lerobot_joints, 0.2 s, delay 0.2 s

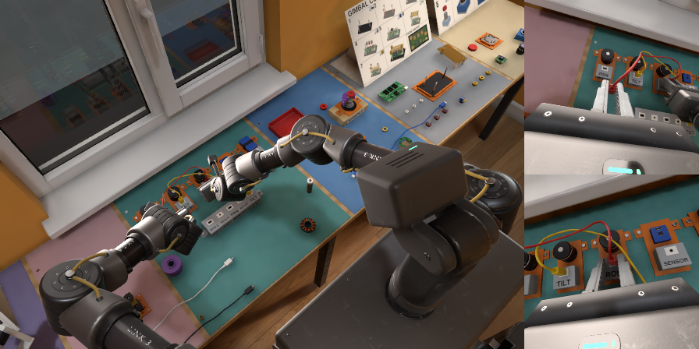R joints 76 -4 -122 55 -34 -36 -32, 723 -33 46, 72 -1 -69, -1 -100 0, 22. L joints 86 23 -114 99 -48 -51 -24, 642 156 133, 71 -1 -70, 0 -100 1, 13. Torso joints 757. Base. Camera 32 243 1130, 46 -33 -83, -64 -77 -5
{"right_j1.pos": 76.1, "right_j2.pos": -3.6, "right_j3.pos": -122.2, "right_j4.pos": 55.0, "right_j5.pos": -34.1, "right_j6.pos": -36.0, "right_j7.pos": -31.8, "right_grip.pos": 20, "left_j1.pos": 85.5, "left_j2.pos": 23.2, "left_j3.pos": -113.6, "left_j4.pos": 99.4, "left_j5.pos": -47.9, "left_j6.pos": -51.3, "left_j7.pos": -24.2, "left_grip.pos": 12, "t1.pos": 757.2, "forward.pos": 0.0, "left.pos": 0.0, "turn_left.pos": 0.0}

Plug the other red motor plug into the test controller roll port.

{"right_j1.pos": 78.4, "right_j2.pos": -1.2, "right_j3.pos": -120.9, "right_j4.pos": 62.3, "right_j5.pos": -36.9, "right_j6.pos": -39.2, "right_j7.pos": -29.4, "right_grip.pos": 20, "left_j1.pos": 85.5, "left_j2.pos": 23.2, "left_j3.pos": -113.6, "left_j4.pos": 99.4, "left_j5.pos": -47.9, "left_j6.pos": -51.3, "left_j7.pos": -24.1, "left_grip.pos": 0, "t1.pos": 757.3, "forward.pos": 0.1, "left.pos": 0.0, "turn_left.pos": 0.0}
